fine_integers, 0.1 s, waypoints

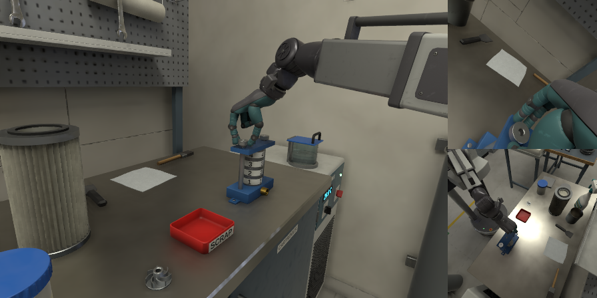R 725 -184 166, -2 1 -100, 100 10 -1, 25, tips 15 28 121, 24 68 123, 6 70 123, -8 28 67, -17 31 58. Base. Camera 330 340 319, 64 -72 -26, -74 -67 4
72466,-18375,16593,-20951,-23124,-11,2548,1462,2847,12130,2426,6808,12295,601,6981,12279,-774,2795,6705,-1695,3058,5821,0,0,0

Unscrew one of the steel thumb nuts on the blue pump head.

72578,-18269,16658,-26013,-17428,22,3612,1464,2295,12133,2342,7304,12286,601,7581,12279,-874,2895,7305,-1696,2958,6321,-12,1,-1
